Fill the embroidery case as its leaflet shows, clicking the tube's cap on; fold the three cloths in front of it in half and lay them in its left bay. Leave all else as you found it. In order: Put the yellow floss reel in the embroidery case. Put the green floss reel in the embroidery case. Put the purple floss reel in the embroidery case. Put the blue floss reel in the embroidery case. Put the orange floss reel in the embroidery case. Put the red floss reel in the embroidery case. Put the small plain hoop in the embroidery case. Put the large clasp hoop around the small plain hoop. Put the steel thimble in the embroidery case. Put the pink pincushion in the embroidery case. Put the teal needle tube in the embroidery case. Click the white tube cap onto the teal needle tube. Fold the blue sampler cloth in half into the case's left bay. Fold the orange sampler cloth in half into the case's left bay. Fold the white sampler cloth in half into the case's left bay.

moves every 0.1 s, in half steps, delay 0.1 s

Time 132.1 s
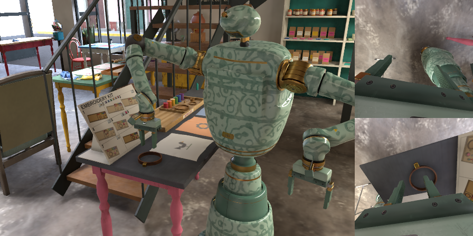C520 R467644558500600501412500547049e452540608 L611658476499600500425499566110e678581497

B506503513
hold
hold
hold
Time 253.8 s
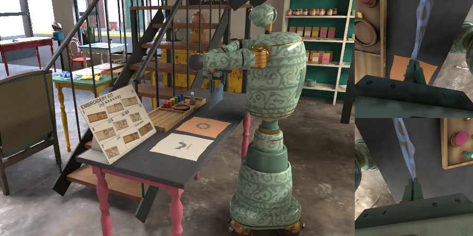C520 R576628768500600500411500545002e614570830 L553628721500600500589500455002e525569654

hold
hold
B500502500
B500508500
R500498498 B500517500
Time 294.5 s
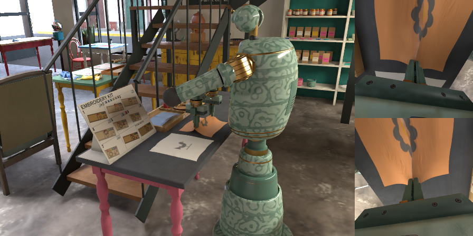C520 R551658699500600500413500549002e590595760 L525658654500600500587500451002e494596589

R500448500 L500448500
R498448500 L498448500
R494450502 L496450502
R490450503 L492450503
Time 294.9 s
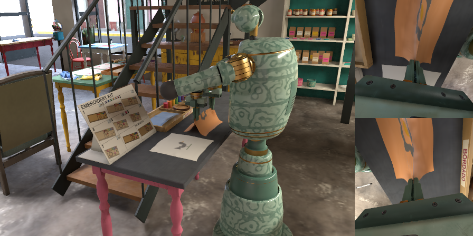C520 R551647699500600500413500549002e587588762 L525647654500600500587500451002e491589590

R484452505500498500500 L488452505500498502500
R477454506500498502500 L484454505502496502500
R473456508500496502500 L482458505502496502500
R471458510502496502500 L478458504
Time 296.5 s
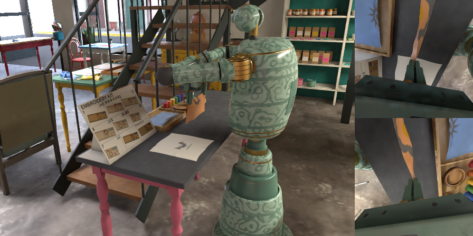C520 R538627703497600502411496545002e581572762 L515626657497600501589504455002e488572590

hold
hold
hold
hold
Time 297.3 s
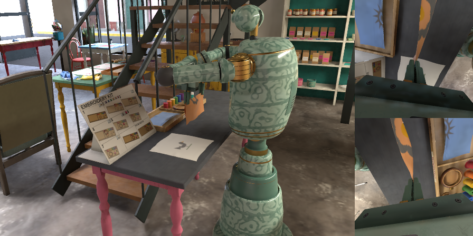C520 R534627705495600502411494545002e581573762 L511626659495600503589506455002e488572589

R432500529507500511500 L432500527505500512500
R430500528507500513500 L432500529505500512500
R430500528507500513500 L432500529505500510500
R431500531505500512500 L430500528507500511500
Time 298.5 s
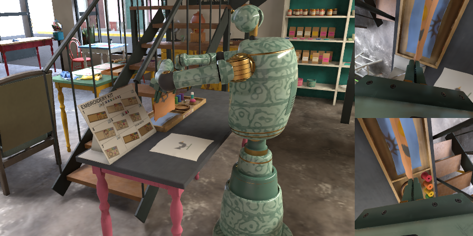C520 R490629724471595514415468542002e570581752 L467629678471595515585532458002e490580597

R433510535507500513500 L433510535507500513500
R435510533507500513500 L437510533507500513500
R448508528505500512500 L448508528505500512500
R462504521503500510500 L462504521503500508500
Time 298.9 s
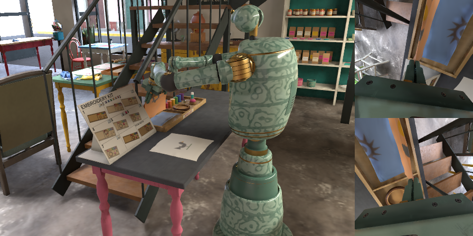C520 R476632730464592518418460541002e565583747 L453631684464591518582540459002e492582604

R477500512 L479502512504500506500
R488500505 L490500505
hold
hold
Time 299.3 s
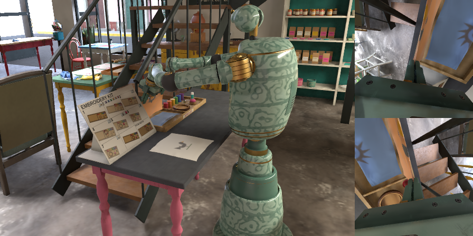C520 R472632733461590519419457540002e563584744 L449632687461590520580544460002e493583607

hold
hold
hold
hold
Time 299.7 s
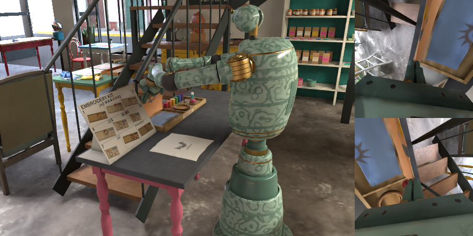C520 R472632733461590519419457540002e563584744 L449632687461590520580544460002e493583607

L502498500
hold
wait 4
R504506498502500502500 L504506496
R508516495 L508516495
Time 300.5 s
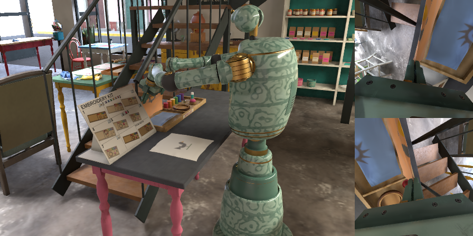C520 R472632733461590519419457540002e563584744 L449632687461590520580544460002e493583607

R513526491502502502500 L513526491502500502500
R517530489502502502500 L517532489
R521530488502500504500 L521534488502500504500
R523530488502498504500 L523530488502500504500
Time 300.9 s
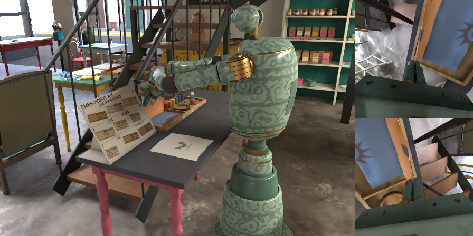C520 R474637731460589520421455541002e565587745 L451637685460589521580545460002e493586604

R525530488502500504500 L525530488502500504500
R525530486504500504500 L525528486502500504500
R525528486 L525530486502500504500
R525528486502500504500 L525528486502500504500
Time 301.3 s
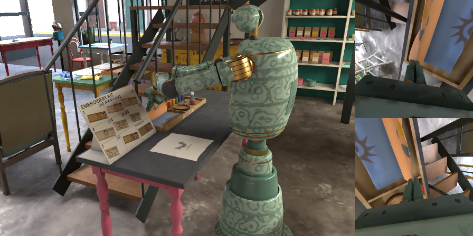C520 R479644729457588522422452539002e569591747 L456644683457588522578548461002e493590600

R527528486502500504500 L527528486502500504500
R529528486502500504500 L527526486502500504500
R527524486502500504500 L529526484502500504500
R529524484504500504500 L529524484504500504500
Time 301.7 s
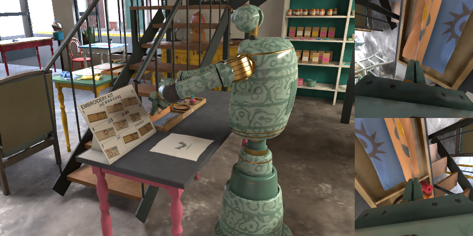C520 R484650726454586523423449539002e573595749 L461650680454586523577551461002e494594596

R531522484504500504500 L531522484504500504500
R531520482502500504500 L531520484502500504500
R531518484502500504500 L531518484502500504500
R531520484504500504500 L531518484502500506500
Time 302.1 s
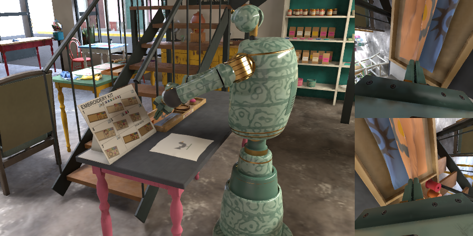C520 R490655723451584524425446538002e577599750 L468655677452584525575554463002e495598592

R525516486504500504500 L525516486502500504500
R519510489 L519512489502500502500
R510504495500500502500 L510506495
R506504498 L506502498
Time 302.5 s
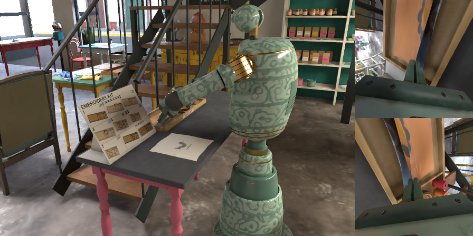C520 R496658720449582526427443537002e580602751 L473658674449582526574557463002e497601589

hold
L502500500
L502500498500500502500
hold
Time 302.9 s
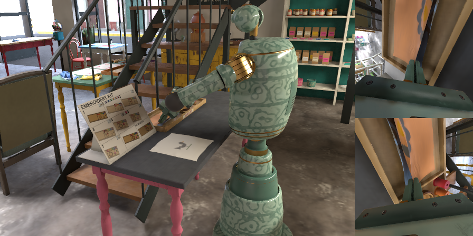C520 R496659720449582526427443537002e581603751 L473658674449582526574557463002e497602588

hold
L500498500
R500498498500500500520 L500498500500500500520
hold
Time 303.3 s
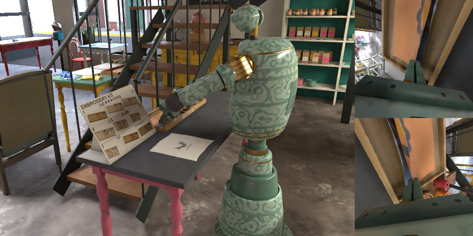C520 R496659720449582526427443537002e581603751 L474658674448582526573558463002e497602588

hold
hold
R502500500
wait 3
R508486497 L508488497
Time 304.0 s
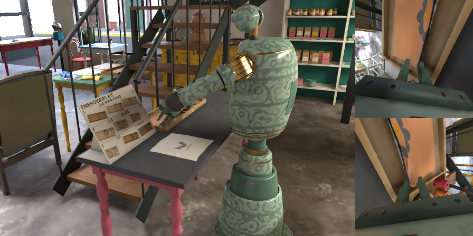C520 R496659720449582526427443537022e581603751 L474658674448582526573558463022e497602588

R517472491 L517474491
R525460484 L525460484
R534454477500500498506 L532456478500500498506
R541456469495500490500e495478510 L540458473495500488500
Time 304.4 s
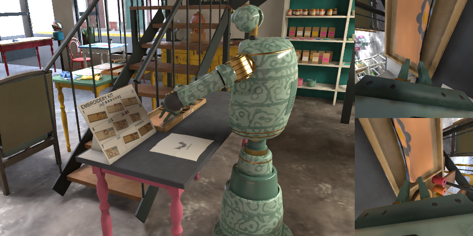C520 R500653717449582525427443537022e582602752 L477652672449582526573558463026e496601587

R543462465490500479507 L545462465488500477506
R545468459488500473500 L547466462486500473500
R548470456486500473504 L548472456486500475505
R546476450486500475500 L546478451486500475500
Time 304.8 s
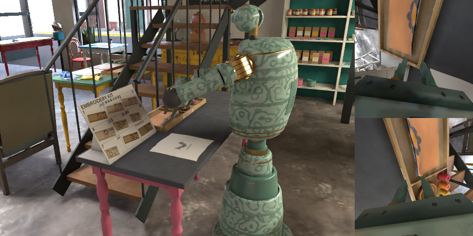C520 R510645710461590520419456540039e580597754 L487645664462590520581543460039e494596583

R544484445488500475503 L544484445486500475503
R543494441488500475500 L543494443488500475500
R539502439488500477503 L539502439488500477503
R537504439490500479500 L537504439490500479500
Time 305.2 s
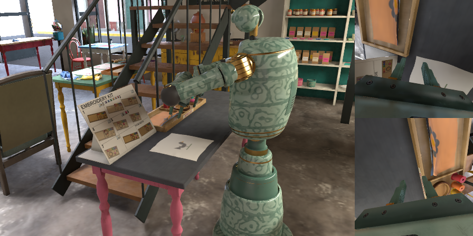C520 R519642699477597511414475543045e575593752 L496642653477597512586525456045e493591577

R537506439490500479503 L537506437490500479503
R537506439490502479500 L539506437488500479500
R537506441489502481500 L537506441488500479500
R530504452491500483500 L530504452491498483500
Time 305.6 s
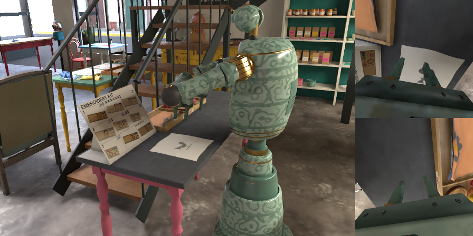C520 R527644686492600505411490545048e569592747 L504644640492600504589509455048e494589568

R523502466493500487500 L523504464493498487500
R514500479494500494500 L514502477495500492500
R507500491496500496503 L507500489498500496503
R502500496
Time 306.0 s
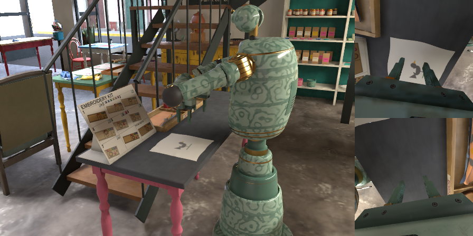C520 R531644680499600500411499545048e566592744 L508644634500600500589500455049e495587563

hold
hold
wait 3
B500503500
B500510500
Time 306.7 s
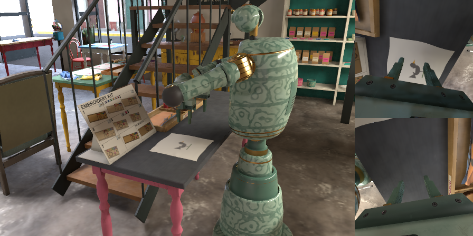C520 R531645680500600500411500545051e566592744 L508644633500600500589500455051e495587562

L500500498 B500521500
B499532500
B499541500
B499547499
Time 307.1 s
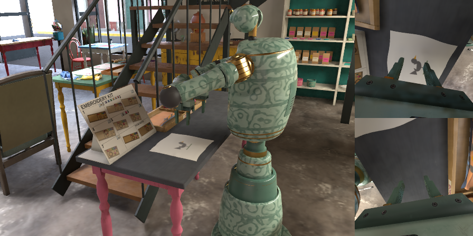C520 R528645673500600500411500545051e562592737 L505644627500600500589500455051e492587555

B499550499
B499550500
B499548500
B499544500
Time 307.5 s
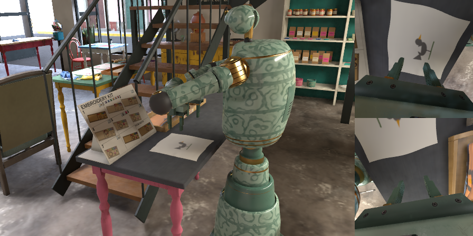C520 R519645654500600500411500545051e554592719 L496644608500600500589500455051e483587537

B499537500
B499527500
B499516500
hold
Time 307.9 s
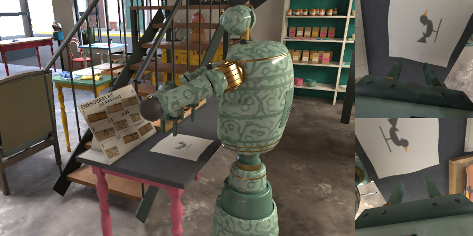C520 R512645640500600500411500545051e547592704 L489645593500600501589500455051e476587522

hold
hold
hold
hold
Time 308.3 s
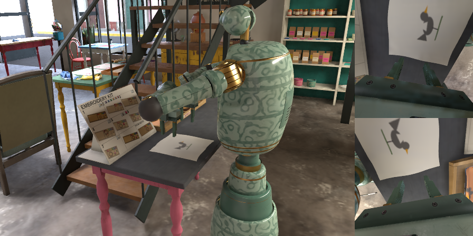C520 R512645639500600500411500545051e547592703 L488644593500600500589500455051e476587521

R504510496 L506510496
R510520495 L512520495
R515532491500498500500 L517532489500498500500
R517540487 L519540485
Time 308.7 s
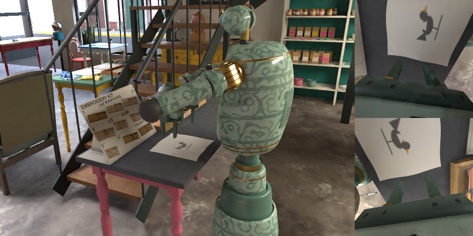C520 R513647638500600500411500545051e547593703 L489647592500600500589500455051e476589521

R517546487500496500500 L521546484500498500500
R517546487 L519546485
R513548491 L515548489500498500500
R510548495 L511548493
